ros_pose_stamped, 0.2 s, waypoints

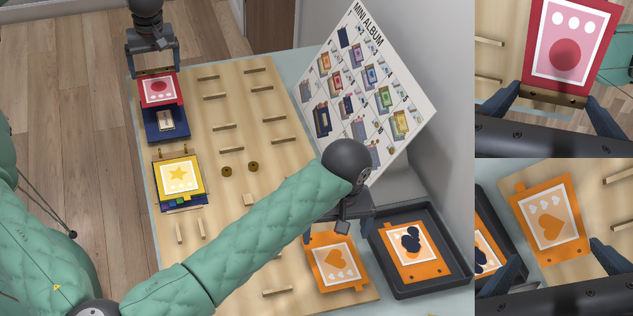R 738 -642 67, 0 0 -100, -96 28 0, 107. L 560 -27 96, 0 0 -100, -99 16 0, 100. Camera 290 -1255 1065, 25 64 -72, 92 -39 -2
right_pose: {position: {x: 0.7376, y: -0.6423, z: 0.0670}, orientation: {x: -0.598, y: 0.801, z: 0.000, w: 0.001}}
right_gripper: {position: 0.1068}
left_pose: {position: {x: 0.5604, y: -0.0267, z: 0.0956}, orientation: {x: 0.648, y: -0.762, z: -0.001, w: 0.000}}
left_gripper: {position: 0.0997}

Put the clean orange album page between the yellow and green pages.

right_pose: {position: {x: 0.7334, y: -0.6389, z: 0.0675}, orientation: {x: -0.646, y: 0.763, z: 0.000, w: 0.001}}
left_pose: {position: {x: 0.5600, y: -0.0270, z: 0.0959}, orientation: {x: 0.648, y: -0.762, z: 0.001, w: 0.000}}
left_gripper: {position: 0.0897}
